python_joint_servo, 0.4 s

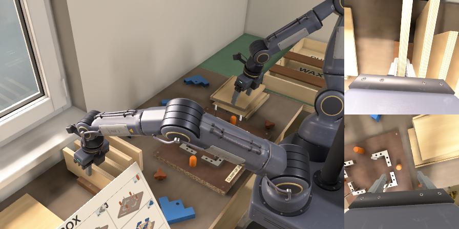R joints -11 12 7 124 -38 45 53, 383 -166 152, 21 -4 -98, -17 -99 0, 87. L joints 25 50 9 58 -25 56 -12, 626 433 74, 21 0 -98, 0 -100 0, 18. Torso joints 462. Base. Camera -67 907 908, 48 -64 -60, -80 -60 1
right.servo_j([-0.192, 0.209, 0.120, 2.167, -0.669, 0.787, 0.923])
right.gripper.move(0.087)
left.servo_j([0.443, 0.865, 0.159, 1.011, -0.443, 0.979, -0.202])
left.gripper.move(0.018)
torso.move(0.462)
base.move(0.000, 0.000, 0.000)

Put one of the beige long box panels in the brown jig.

right.servo_j([-0.063, 0.277, 0.018, 2.045, -0.741, 0.676, 0.826])
left.servo_j([0.429, 0.836, 0.162, 0.994, -0.435, 1.028, -0.205])
left.gripper.move(0.007)
